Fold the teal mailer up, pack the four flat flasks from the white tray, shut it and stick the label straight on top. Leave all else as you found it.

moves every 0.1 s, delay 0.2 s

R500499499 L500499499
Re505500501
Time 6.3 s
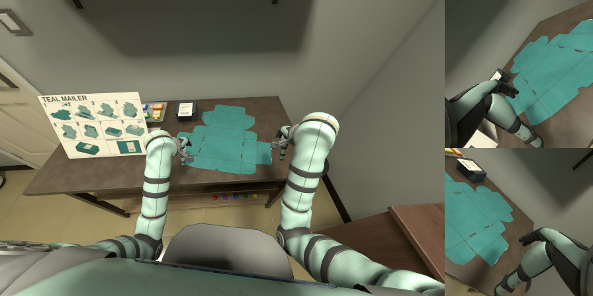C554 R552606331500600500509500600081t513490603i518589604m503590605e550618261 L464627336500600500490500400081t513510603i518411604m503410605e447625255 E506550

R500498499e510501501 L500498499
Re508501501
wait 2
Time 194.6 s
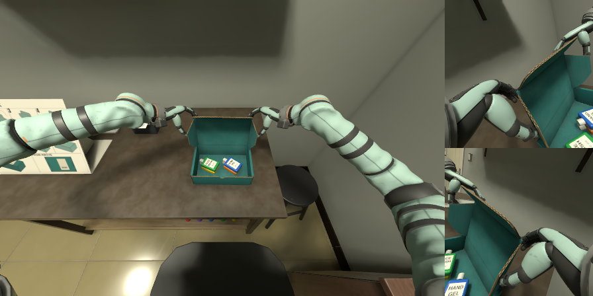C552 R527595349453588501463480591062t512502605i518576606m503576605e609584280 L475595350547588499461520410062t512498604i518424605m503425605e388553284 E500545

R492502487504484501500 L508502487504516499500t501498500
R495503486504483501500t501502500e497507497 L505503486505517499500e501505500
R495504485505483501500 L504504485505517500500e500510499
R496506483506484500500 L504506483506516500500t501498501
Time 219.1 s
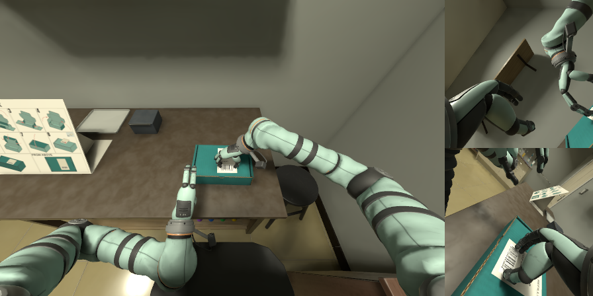C552 R506621324500600500401500513043t512511604i518567605m504566605e593587290 L480597300495538592492592461043t512489604i518433605m503433605e407610262 E500545

R501504499m500502501
Rt501501501 L500499499
hold
hold
Rm500502501
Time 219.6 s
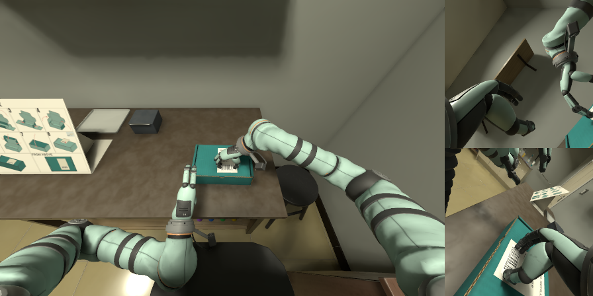C552 R506621324500600500401500513042t512511604i518567605m503566605e593589289 L480597300495538592492592461043t512489604i518433605m503433605e407610262 E500545

Rt502501500
R501496499
R502481499m500503501 L501499500
R510468502m500501501 L501499500
R524465505t499499500m500499500
R534467507
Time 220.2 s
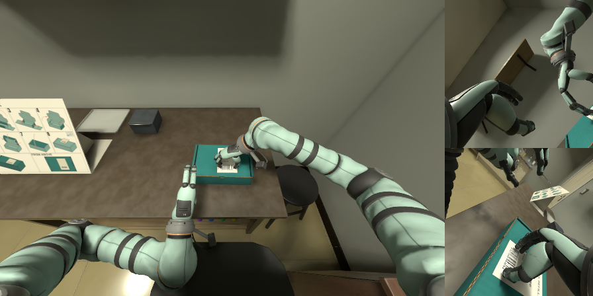C552 R507616323500600500401500513043t514512605i518567605m503568606e595584290 L480597300495539592492592461043t512489604i518433605m503433605e407610261 E500545

R540470509
R543471510 L501499499
R543472510
R533478507
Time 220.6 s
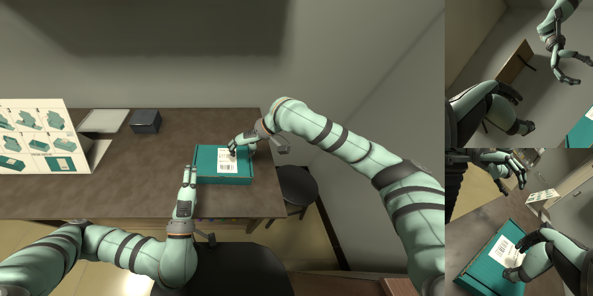C552 R523602327500600500401500513043t513512605i518567605m503567606e607574288 L480597300495538592492592461043t512489604i518433605m503433605e407610262 E500545

R515489502
Re499502500
hold
hold
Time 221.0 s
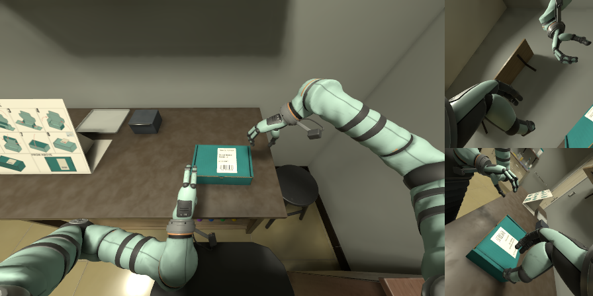C552 R534595330500600500401500513043t513512605i518567605m503567606e612569285 L480597300495538592492592461043t512489604i518433605m503433605e407610262 E500545

hold
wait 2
L500498498
hold
hold
